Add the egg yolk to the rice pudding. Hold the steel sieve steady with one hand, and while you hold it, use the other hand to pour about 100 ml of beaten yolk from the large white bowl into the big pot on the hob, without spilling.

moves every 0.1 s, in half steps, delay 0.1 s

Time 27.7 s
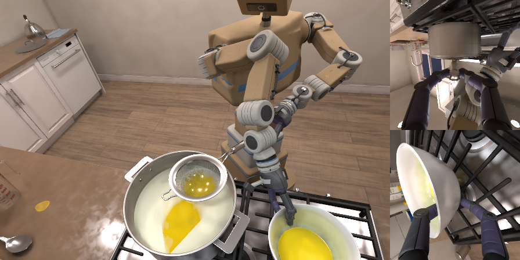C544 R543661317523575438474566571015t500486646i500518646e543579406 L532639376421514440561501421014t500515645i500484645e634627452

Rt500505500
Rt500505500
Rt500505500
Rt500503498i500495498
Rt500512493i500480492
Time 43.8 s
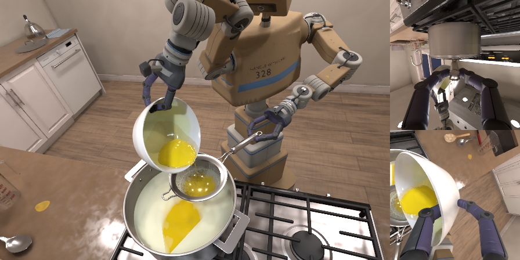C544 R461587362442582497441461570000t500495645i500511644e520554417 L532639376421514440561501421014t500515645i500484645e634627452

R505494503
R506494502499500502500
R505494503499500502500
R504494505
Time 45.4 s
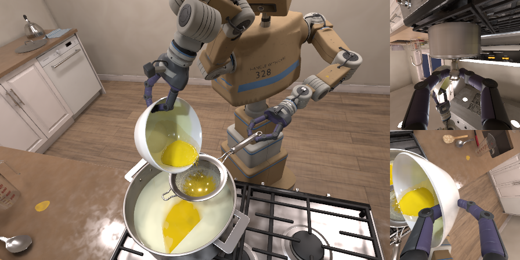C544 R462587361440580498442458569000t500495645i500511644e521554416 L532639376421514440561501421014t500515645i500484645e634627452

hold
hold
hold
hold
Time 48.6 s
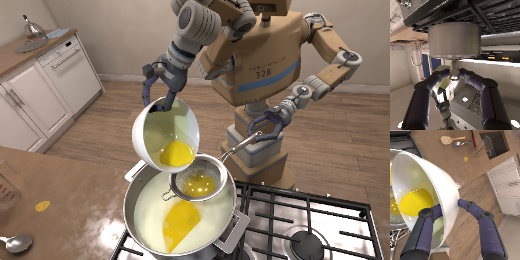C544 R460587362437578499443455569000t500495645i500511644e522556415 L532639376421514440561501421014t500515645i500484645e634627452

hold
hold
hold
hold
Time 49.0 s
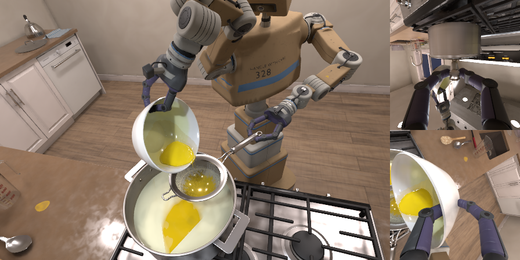C544 R460587362437578499443455569000t500495645i500511644e522556415 L532639376421514440561501421014t500515645i500484645e634627452

hold
hold
hold
hold
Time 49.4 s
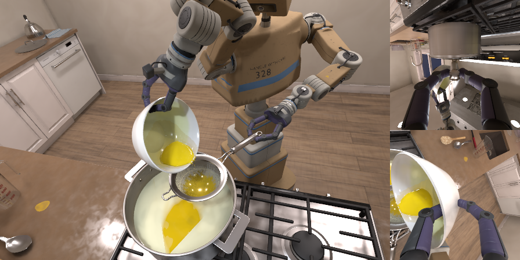C544 R460587362437578499443455569000t500495645i500511644e522556415 L532639376421514440561501421014t500515645i500484645e634627452

hold
R500496507497500498500
R498498511496500495500
R494498513495502492500
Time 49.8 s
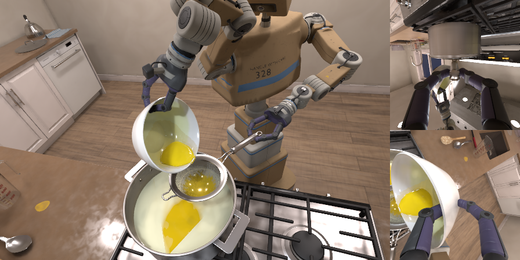C544 R460587362438578499443456569000t500495645i500511644e522556415 L532639376421514440561501421014t500515645i500484645e634627452

R490500515493502488500
R486502517491502485500
R484504521490504482500
R482506521491504480500
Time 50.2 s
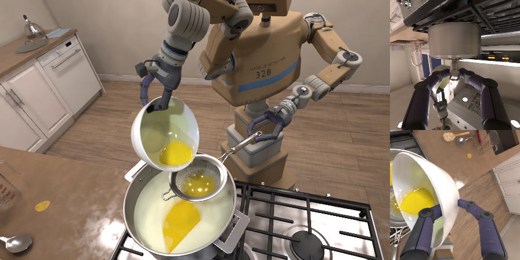C544 R458588364444583497441463572000t500495645i500511644e519553416 L532639376421514440561501421014t500515645i500484645e634627452

R482506521490504479500
R484504521488502478500
R484502521485502476500
R485500519483500475500
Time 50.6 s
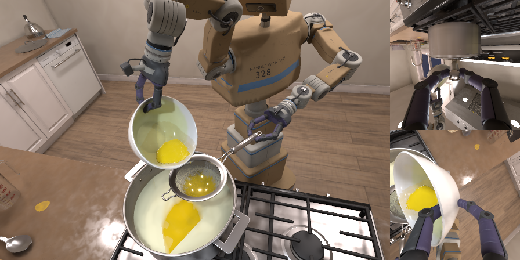C544 R454591367458590492438478575000t500495645i500511644e512550420 L532639376421514440561501421014t500515645i500484645e634627452

R486500517483498475500
R486500517480498473500
R488498516478498472500
R491498513478498472500
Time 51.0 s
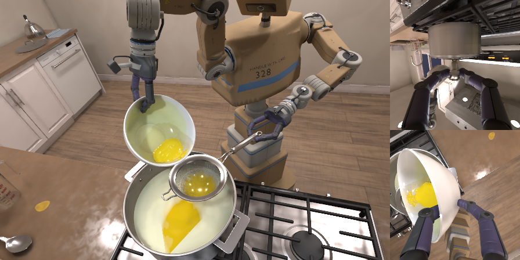C544 R451593370476595480435499576000t500495645i500511644e503546426 L532639376421514440561501421014t500515645i500484645e634627452

R498500511478498474500
R511502502480498475500
R527504491482500479500
R546508480485502483500
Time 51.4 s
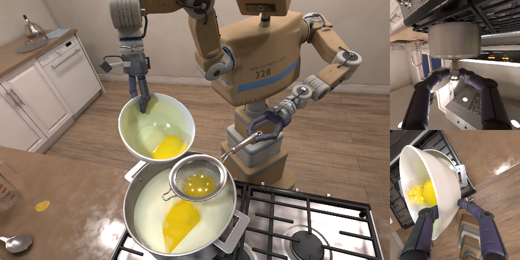C544 R451594371495594466436523574000t500495645i500511644e495544432 L532639376421514440561501421014t500515645i500484645e634627452

R562510471486504484500e525498497
R571510463488506485500e533500493
R579510458489506488500e539504487
R585512457489506488500e545508486
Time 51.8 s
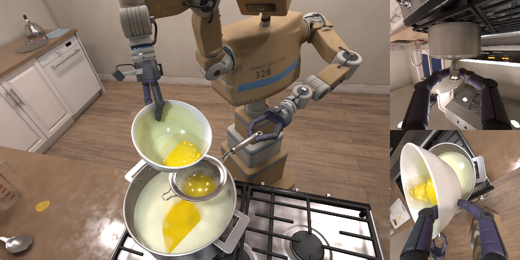C544 R464598363504591458442536573000t500495645i500511644e501543432 L532639376421514440561501421014t500515645i500484645e634627452

R585512457489504488500e542508486
R585512457487504487500e539508487
R582512457487506487500e539510487
R585512457489506488500e540514485
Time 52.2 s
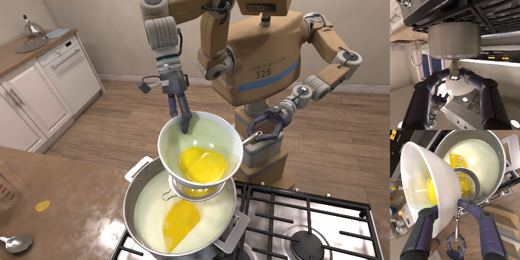C544 R482602352509588453448545573000t500495645i500511644e511545429 L532639376421514440561501421014t500515645i500484645e634627452

R585510457489506488500e536514485
R586510455489506488500e536516485
R583510456487506487500e536518485
R586510455487506487500e537520483
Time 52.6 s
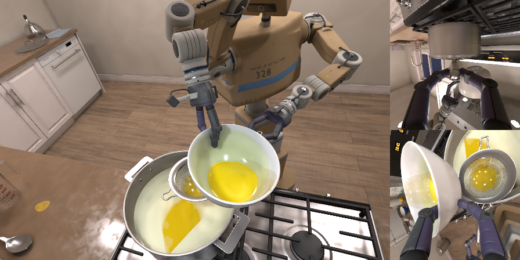C544 R500606342514584447455553572000t500495645i500511644e520548427 L532639376421514440561501421014t500515645i500484645e634627452

R586508455486504489500e535520482
R585508457488504490500e532522483
R583508456488506490500e532524483
R583510456486506489500e531526482
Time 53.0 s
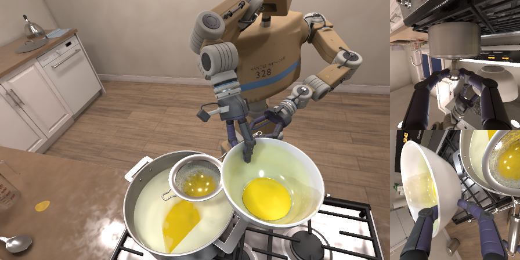C544 R519610331518579441463561570000t500495645i500511644e528552424 L532639376421514440561501421014t500515645i500484645e634627452

R581512459486506489500
R573520464488504490500
R557530470491504492500
R542548479493504493500
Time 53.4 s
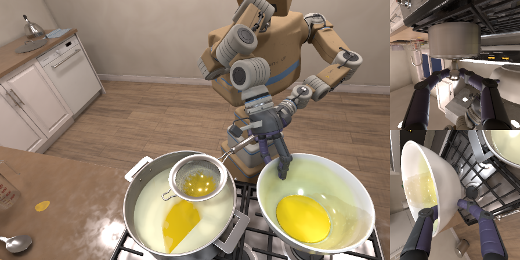C544 R536615321521574436470567568000t500495645i500511644e535558420 L533639376421514440561501421014t500515645i500484645e634627452

R528562487492502495500
R515574495
R506584499
R501586503e517542470
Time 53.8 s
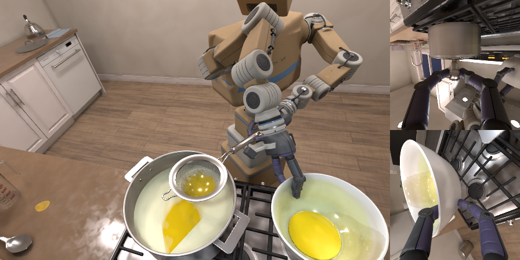C544 R543630317522571434473570566000t500495645i500511644e542566416 L532639376421514440561501421014t500515645i500484645e634627452

R498586503e512542470
R498578503e509542470
R500564504
R500552504
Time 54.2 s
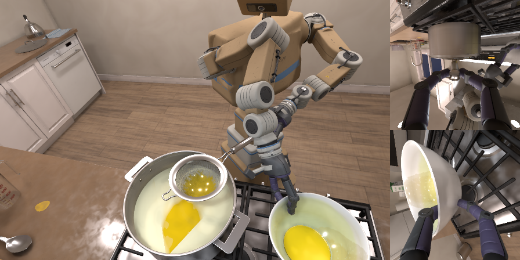C544 R543649317523571434473570566000t500495645i500511644e545574411 L532639376421514440561501421014t500515645i500484645e634627452

R500540504
R500522504
R500510504
R500504504
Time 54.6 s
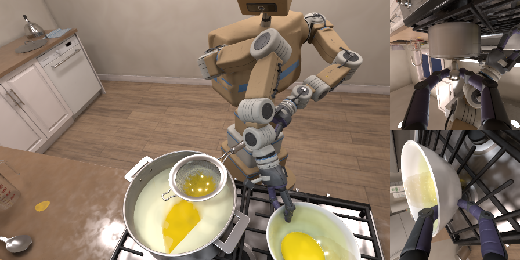C544 R543660317522571434473570566000t500495645i500511644e546580408 L532639376421514440561501421014t500515645i500484645e634627452

R501500503
hold
hold
hold
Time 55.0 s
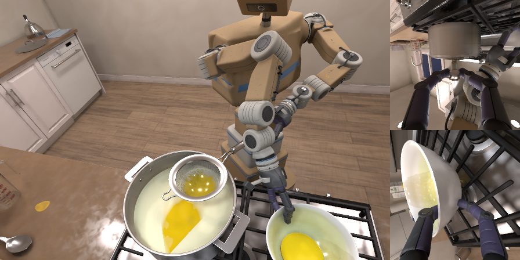C544 R543661317522571434473570566000t500495645i500511644e546581407 L532639376421514440561501421014t500515645i500484645e634627452

R502496504498500499500t500515492i500480490
Rt500499500i500499500
R500496504t500498500i500502500
Rt500496499i500504500
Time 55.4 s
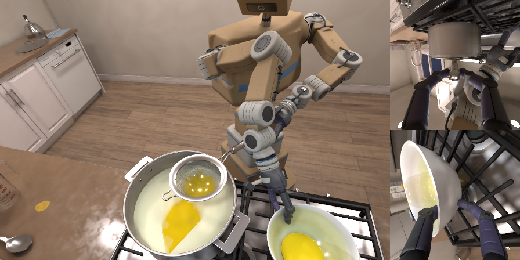C544 R543661317522571434473570566001t500494645i500511644e546581407 L532639376421514440561501421014t500515645i500484645e634627452

Rt500486500i500512501
Rt500474500i500524502
Rt500479500i500517502
Rt500489500i500508501
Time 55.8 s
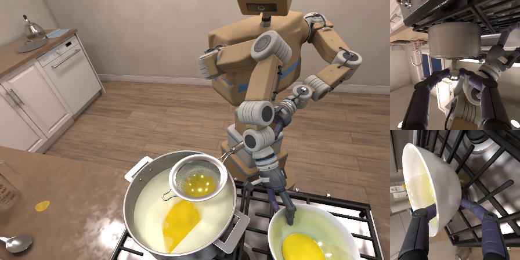C544 R543661317523571433474571566027t500479646i500522645e546581407 L532639376421514440561501421014t500515645i500484645e634627452

hold
hold
hold
hold
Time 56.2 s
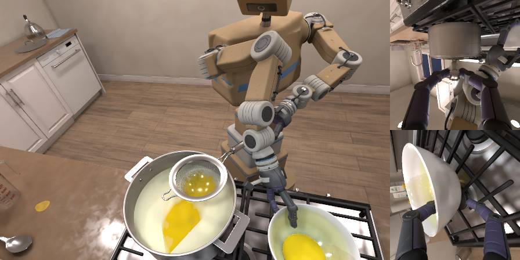C544 R543661317523571433474571566046t500468646i500531646e546581407 L532639376421514440561501421014t500515645i500484645e634627452

hold
Ri500501500
R501496503
hold
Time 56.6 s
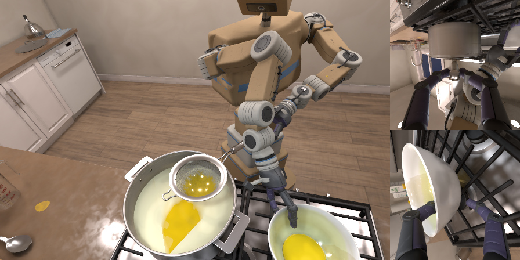C544 R543661317523571433474571566046t500468646i500530646e546581407 L532639376421514440561501421014t500515645i500484645e634627452

R501496503
hold
hold
R500488504t500502500i500497500
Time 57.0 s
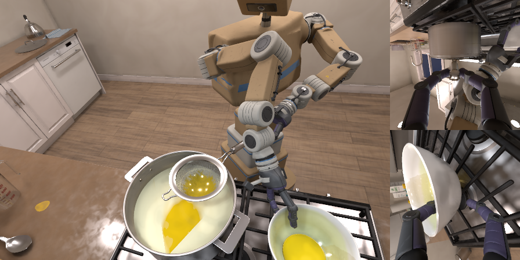C544 R543661317523571433474571566046t500468646i500531646e546581407 L532639376421514440561501421014t500515645i500484645e634627452

R498478506t500509498i500487497
R499462509t500504500i500495500
R498450511t500511498i500485497
R497438515t500496501i500506502e488462519
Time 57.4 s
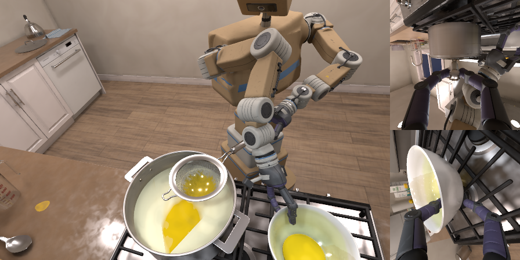C544 R543657317523571433474571566033t500474645i500523645e546579409 L532639376421514440561501421014t500515645i500484645e634627452

R496428517e480452523
R495422518e477448525
R494416517t500498501e480454528
R494412520e489464528
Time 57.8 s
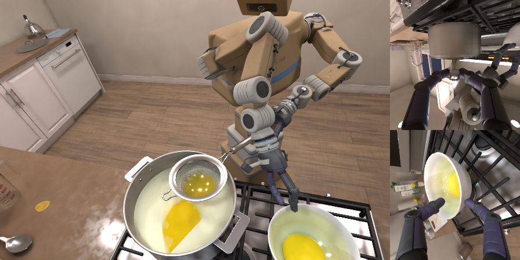C544 R542643320523571433474571565040t500471646i500528647e543568415 L532639376421514440561501421014t500515645i500484645e634627452

R495412523502500501500
R492420531507498504500
R490434538513494506500
R486452548519492507500
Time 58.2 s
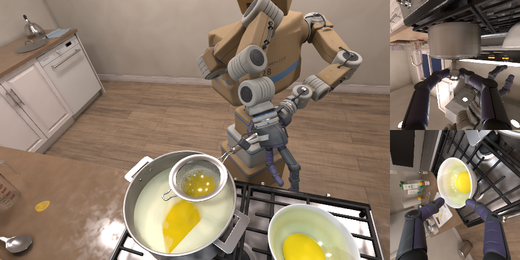C544 R540625325522572434472569567042t500471646i500529647e541560422 L532639376421514440561501421014t500515645i500484645e634627452

R480466556524490511500
R479476563528488511500
R480484565530488512500
R478486567532488513500
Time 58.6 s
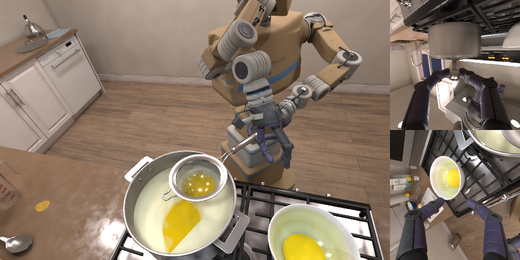C544 R536618336521583449463555575042t500471646i500529647e536554427 L532639376421514440561501421014t500515645i500484645e634627452

R480486568532488513500
R478486567532488513500
R478488567534488514500
R480488568534488514500e454486490
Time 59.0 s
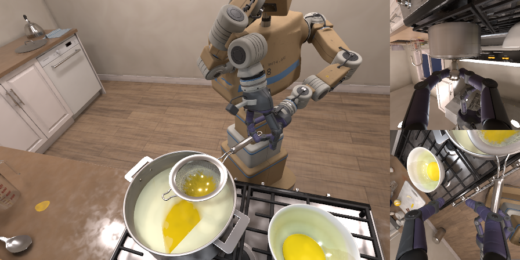C544 R531615351515594470452534581042t500471646i500529647e530551428 L532639376421514440561501421014t500515645i500484645e634627452

R481490566532488513500e450486492
R483500560528488511500
R486514551525490509500
R492534538519494507500
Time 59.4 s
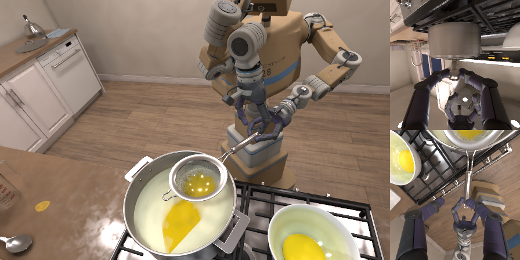C544 R527614365508599493443510581042t500471646i500529647e523548428 L532639376421514440561501421014t500515645i500484645e634627452

R497550527511496505500
R501558517505498503500
R503558509
R503554507
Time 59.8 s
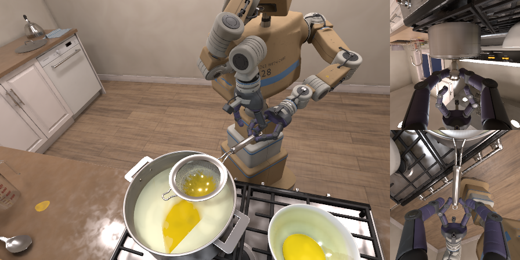C544 R525624371504600502440501580042t500471646i500529647e529551427 L533639376421514440561501421014t500515645i500484645e634627452

R501542506500500500500
R501532506
R502524504
R501516503
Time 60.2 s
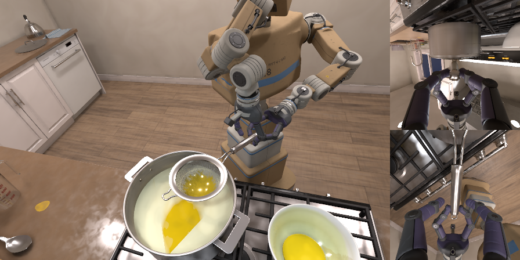C544 R526634371504600503440500580042t500471646i500529647e535555425 L532639376421514440561501421014t500515645i500484645e634627452

R501508503
R502502504
hold
hold
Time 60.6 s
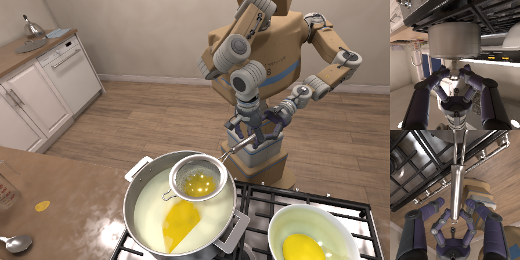C544 R526637371504600503440500580042t500471646i500529647e537557424 L532639376421514440561501421014t500515645i500484645e634627452

hold
Rt500506500i500495500
hold
Rt500506500i500495500
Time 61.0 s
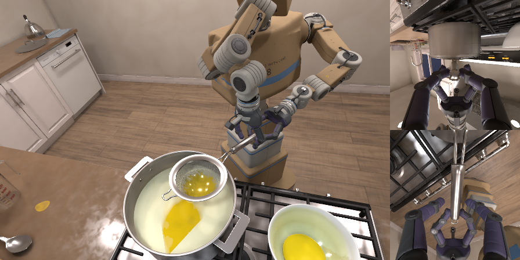C544 R526637371504600503440500580040t500472646i500529647e537557424 L532639376421514440561501421014t500515645i500484645e634627452

Rt500506500i500495500
Rt500506500i500495500
Rt500506500i500495500
Rt500506500i500495500
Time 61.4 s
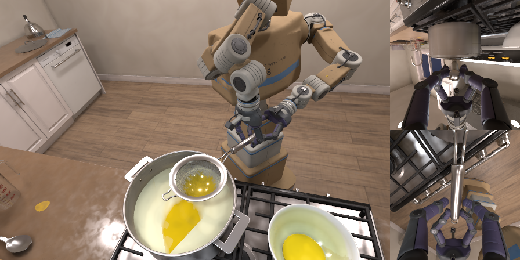C544 R526637371504600503440500580025t500480646i500522647e537557424 L532639376421514440561501421014t500515645i500484645e634627452

Rt500506500i500495500
Rt500501500i500498500
Rt500512495i500482493
Rt500523487i500466481
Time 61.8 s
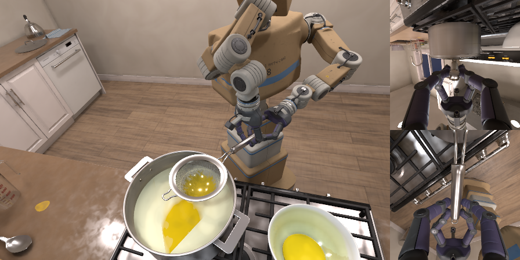C544 R526637371504600503440500580018t500484647i500519647e537557424 L532639376421514440561501421014t500514645i500484645e634627452

R500498504t500532480i500456470
Rt500531481i500457472
hold
hold
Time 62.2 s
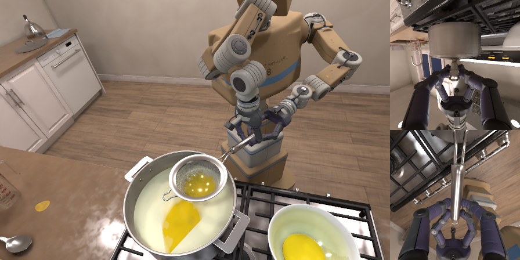C544 R526638371504600503440500580014t500487645i500517646e537557424 L532639376421514440561501420014t500514645i500484645e634627452

hold
hold
hold
hold
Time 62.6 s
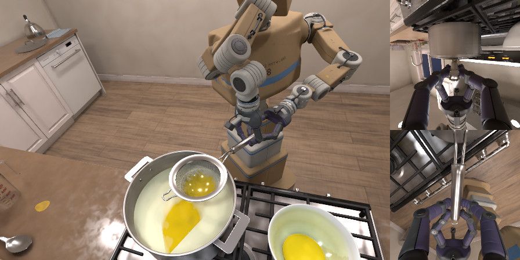C544 R526638371504600503440500580014t500487645i500517646e537557424 L532639376421514440561501420014t500514645i500484645e634627452

hold
hold
hold
Lt500484493i500524490
